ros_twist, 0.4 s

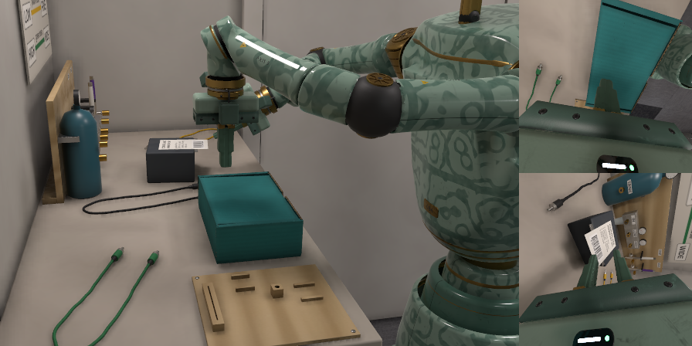R 581 -294 116, 88 -11 -46, 45 -7 89, 28. L 612 30 145, 0 1 -100, -100 1 0, 0. Base. Camera 786 1007 483, -22 -91 -34, -97 23 2

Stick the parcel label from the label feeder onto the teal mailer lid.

right_twist: {linear: {x: 0.006, y: 0.004, z: -0.076}, angular: {x: -0.11, y: -0.83, z: -0.02}}
right_gripper: {position: 0.021}
left_twist: {linear: {x: 0.000, y: 0.000, z: 0.000}, angular: {x: 0.00, y: 0.00, z: 0.00}}
left_gripper: {position: 0.000}
cmd_vel: {linear: {x: 0.000, y: 0.000}, angular: {z: 0.000}}
